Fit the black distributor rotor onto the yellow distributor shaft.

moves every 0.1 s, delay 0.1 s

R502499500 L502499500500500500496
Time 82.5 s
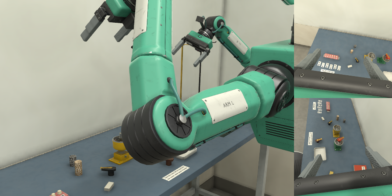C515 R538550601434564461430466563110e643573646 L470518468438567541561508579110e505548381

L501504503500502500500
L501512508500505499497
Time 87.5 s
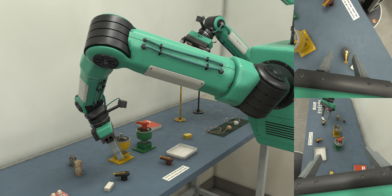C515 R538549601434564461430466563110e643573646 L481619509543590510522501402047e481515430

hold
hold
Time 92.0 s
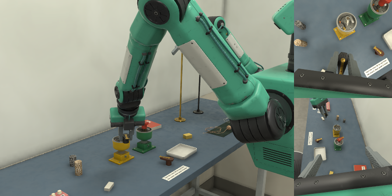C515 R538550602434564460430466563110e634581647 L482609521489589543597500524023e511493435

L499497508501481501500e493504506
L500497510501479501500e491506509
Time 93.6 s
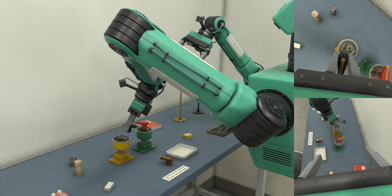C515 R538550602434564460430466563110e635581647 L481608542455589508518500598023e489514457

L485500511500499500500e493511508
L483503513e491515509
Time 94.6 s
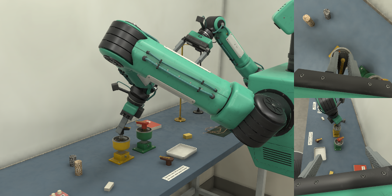C515 R538550602434564460430466563110e635581647 L474613548455589508517499598022e485521461

hold
hold
hold
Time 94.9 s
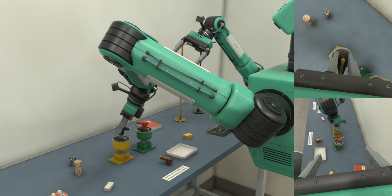C515 R538550602434564460430466563110e635581647 L474613548455589508517500598022e485521461

L500503499
L500510499
L500513499500499500500
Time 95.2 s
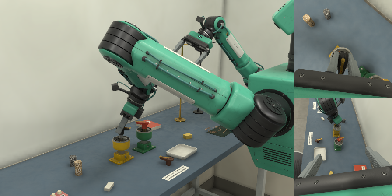C515 R538550602434564460430466563110e635581647 L474613548455589508517500598022e485521462

L500510499500497500500
L500507498500496499500
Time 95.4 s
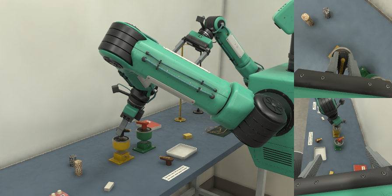C515 R539550602434564460430466563110e635581647 L474615548455589508517500599022e485521463

L500508498500495499500
L500509498500495500500
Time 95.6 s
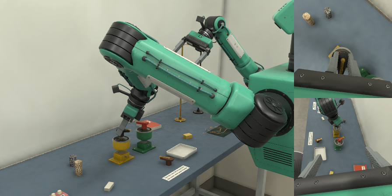C515 R539550602434564460430466563110e635581647 L474615547455589507514500599022e485521463

L500509498500495500500
L500509498500495499500
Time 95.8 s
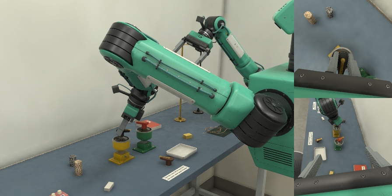C515 R539550602434564460430466563110e635581647 L474615547454589505510500600022e484523464

L500509498500495499500
L500508498500495499500
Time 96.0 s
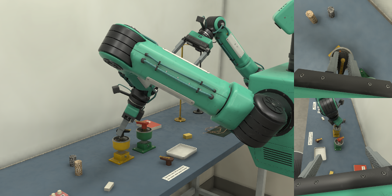C515 R538550602434564460430466563110e635581647 L474616547454589503506500600022e483524465

L501506498500495500500
L501507499500495500500
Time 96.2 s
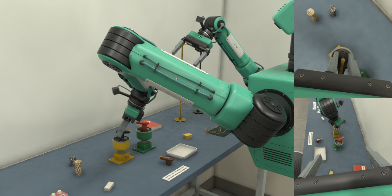C515 R538550602434564460430466563110e635581647 L474616547454589502503500600022e483525465

L501508499500495499500
L501509499500495499500
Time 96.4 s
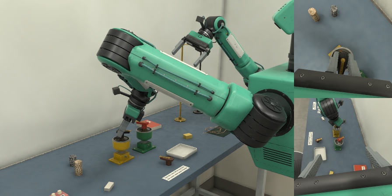C515 R538550602434564460430466563110e635581647 L474616547454589500501500600022e483526465

L500500500500500500500
L500500500500502500500
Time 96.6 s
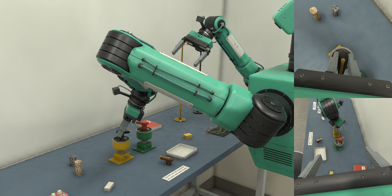C515 R539550601434564460430466563110e635581647 L474616547454589499498500600022e482527465

hold
hold
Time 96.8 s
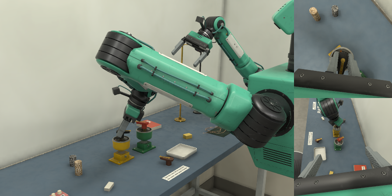C515 R538550602434564460430467563110e635581647 L474616547454589500500500600022e482527465

hold
L500499500
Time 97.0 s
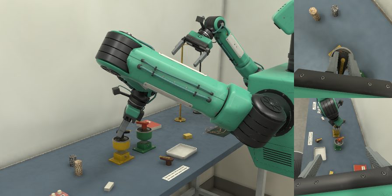C515 R538550602434564460430466563110e635581647 L474616547454589500500500600022e482527465

L500498500e498504500
Le498505500
hold
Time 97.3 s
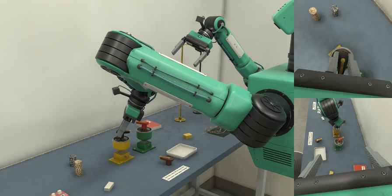C515 R538550602434564460430466563110e635581647 L474616547454589500500500600022e482528464

hold
hold
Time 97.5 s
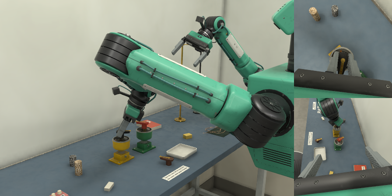C515 R538550602434564460430466563110e635581647 L474616547454589500500500600022e482528464

L500499500
L500500500500500500515
hold
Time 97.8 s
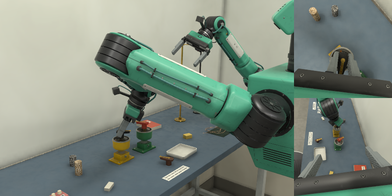C515 R538550602434564460430466563110e634581647 L474616547454589500500500600024e482528464

hold
hold
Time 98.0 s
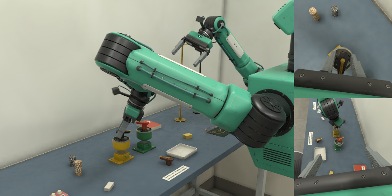C515 R538550602434564460430466563110e634581647 L473616547454589500500500600037e482528464

L502498499500500500512
L505490499
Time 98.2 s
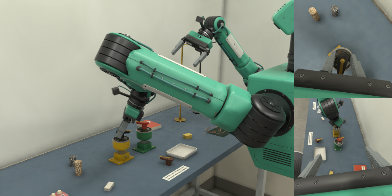C515 R538550602434564460430466563110e634581647 L473616547454589500500500600049e482528464

L509480498500500500510
L515470496500500502500e506487496
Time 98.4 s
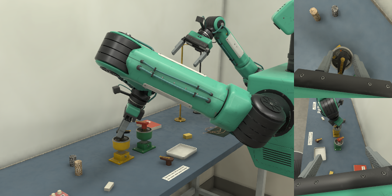C515 R538550602434564460430467563110e635581647 L475613547454589500500500600059e483526464

L520464493500500505510e507485495
L523465491500500511500e504491498
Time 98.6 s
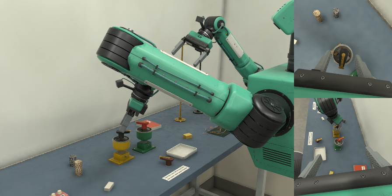C515 R538550602434564460430466563110e635581647 L479606546451587500500500600069e484523462

L522469490500500515510e500500503
L519477491500499514500e498504505
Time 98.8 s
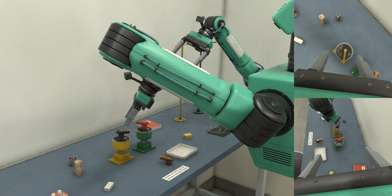C515 R538550602434564460430466563110e635581647 L484599544442582500500500600079e484522462

L513483493500499509500e498504504
L508491495500500504500e499503503
